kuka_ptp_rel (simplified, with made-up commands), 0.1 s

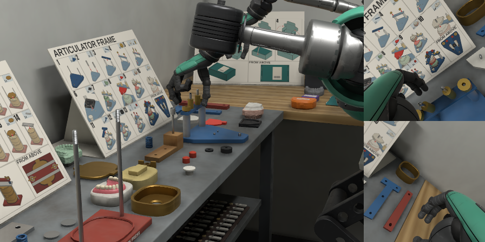R joints 126 88 -103 106 81 -67 20, 521 -428 174, 1 -1 -100, 100 -1 1, 30, tips 15 24 124, 24 69 125, 6 70 125, -10 40 66, -22 39 59. L joints 112 15 -100 98 62 -78 86, 533 -63 107, 1 2 -100, -100 3 -1, 61, tips 15 -9 124, 24 -85 125, 7 -85 125, -10 -40 66, -22 -39 59. Torso joints 195. Base. Camera -33 1378 479, 37 -89 -27, -93 -38 -1

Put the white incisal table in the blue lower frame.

R: GRIP(30.9)
L: PTP_REL {A1 1.10, A2 0.95, A3 0.96, A4 0.58, A5 1.36, A6 -0.47, A7 -1.37}
